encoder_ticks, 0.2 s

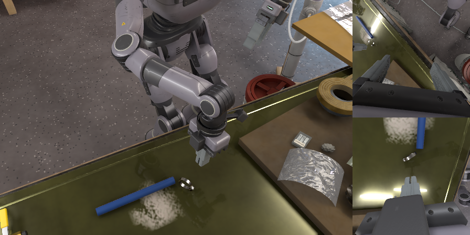R joints 72 39 -59 51 -119 98 -79, 568 -433 101, -1 -11 -99, -100 8 0, 3. L joints 92 8 -80 81 -77 75 -92, 433 -91 232, -7 -47 -88, -28 85 -44, 94. Torso joints 350. Camera 853 -781 783, -49 44 -76, 67 74 0
2873,2496,1382,2632,692,3162,1147,3,3099,2138,1141,2967,1173,2901,1001,94,350

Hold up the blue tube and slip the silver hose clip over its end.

2842,2537,1423,2673,727,3138,1209,33,3099,2138,1141,2967,1173,2901,1002,94,350
